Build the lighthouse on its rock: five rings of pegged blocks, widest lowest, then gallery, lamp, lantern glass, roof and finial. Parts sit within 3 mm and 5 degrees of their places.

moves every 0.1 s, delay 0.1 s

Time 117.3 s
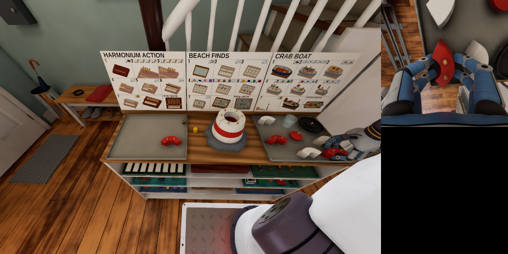C549 R667633324500600509501491600034t518475647i518525647m482525647r482475647e612501286

Rt500529487i500462480m500460479r500540479
Rt500530486i500459478m500458477r500542477
hold
R500498500
R500492500t502528487
R499483500
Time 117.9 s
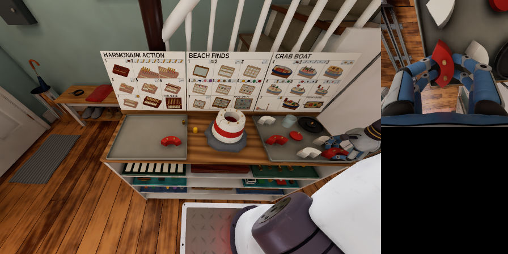C549 R667633324500600509501491600027t517478645i518521645m482522646r482479645e612501286

R493469502500504500500
R483456504500509500500
R467448507500518500500
R453446510500526500500
R441447514500532500500
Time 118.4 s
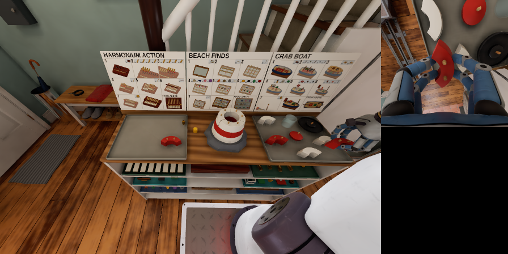C549 R655611327502600509524491597027t517478645i518521645m482522646r482479645e595486280

R435450515500536501500
R432461515500537501500
R432474515500538501500
R432488515499538501500
R432496515500538501500
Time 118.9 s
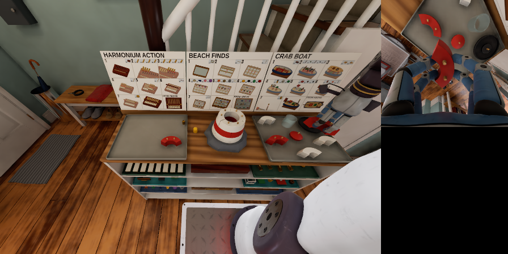C549 R624594334507600507573490567027t517478645i518521645m482522646r482479645e572475273

R432500516500537501500
R433500515500538500500
R433500516500538500500
R433500516500538500500
R433501516500538501500i499461478m499459478r499540478
